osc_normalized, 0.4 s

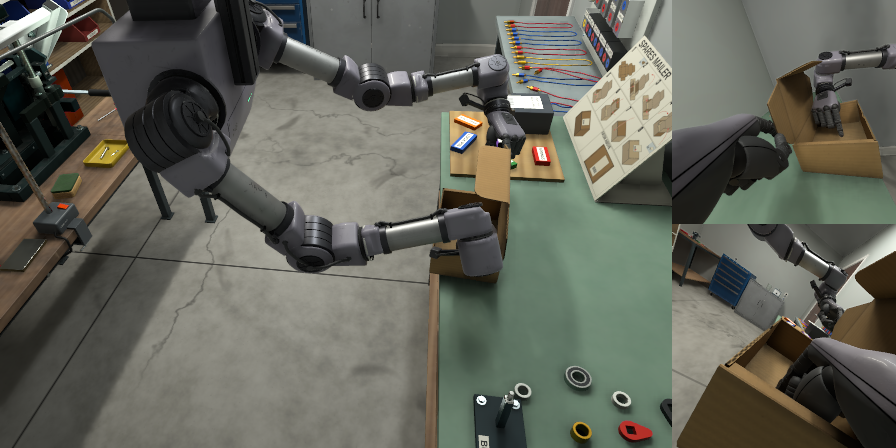R 549 -23 853, 0 33 -94, 18 93 32, 0, tips 21 44 80, 21 50 125, 5 43 74, -11 40 66, -27 37 60. L 638 189 935, -15 -43 -89, -42 84 -34, 0, tips 33 -78 95, 26 -110 121, 5 -40 64, -11 -37 59, -27 -36 55. Base. Camera 367 -829 1660, -10 73 -67, 99 9 -5

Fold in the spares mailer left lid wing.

[0.000, 0.000, 0.000, 0.000, 0.000, 0.000, 1.00, 0.000, 0.000, 0.000, 0.000, 0.000, 0.000, 0.000, 0.000, 0.000, 0.000, 0.000, 0.000, 0.000, 0.000, 0.000, -0.226, -0.129, 0.023, 0.014, -0.228, -0.060, 1.00, 0.000, 0.000, 0.000, 0.000, 0.000, 0.000, 0.000, 0.000, 0.000, 0.000, 0.000, 0.000, 0.000, 0.000, 0.000, 0.000, 0.000, 0.000]
